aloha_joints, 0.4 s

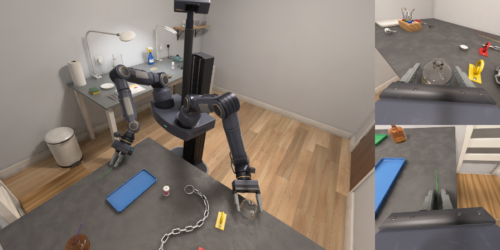R joints -21 74 20 88 43 -41 118, 573 168 15, 73 32 -60, 40 -92 0, 19. L joints 68 44 -27 101 144 63 26, 208 765 37, 57 75 -35, 80 -60 0, 87. Torso joints 493. Base. Camera 713 896 774, -53 -61 -59, -78 62 6
[1.183, 0.760, -0.468, 1.755, 2.505, 1.105, 0.449, 0.79, -0.369, 1.296, 0.342, 1.542, 0.747, -0.723, 2.063, 0.17, 0.493, 0.000, 0.000, 0.000]

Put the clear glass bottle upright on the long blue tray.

[1.182, 0.761, -0.468, 1.753, 2.505, 1.102, 0.449, 0.43, -0.370, 1.300, 0.342, 1.538, 0.749, -0.722, 2.062, 0.00, 0.492, 0.000, 0.000, 0.000]
